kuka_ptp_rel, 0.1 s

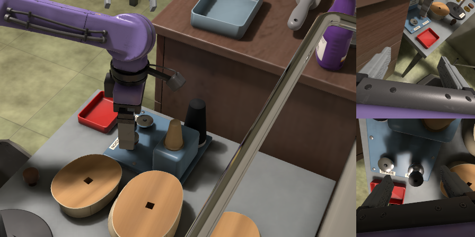R joints 114 -18 43 49 121 85 -11, 560 88 77, 0 0 -100, 56 -83 0, 94. L joints 128 138 66 143 86 81 -50, 351 322 158, 58 -59 -56, -64 -76 14, 94. Torso joints 605. Camera 1088 -497 838, -42 59 -68, 78 62 6

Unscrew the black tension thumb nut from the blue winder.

R: PTP_REL {A1 0.19, A2 0.14, A3 0.03, A4 0.26, A5 0.01, A6 0.02, A7 0.01}
R: GRIP(54.0)
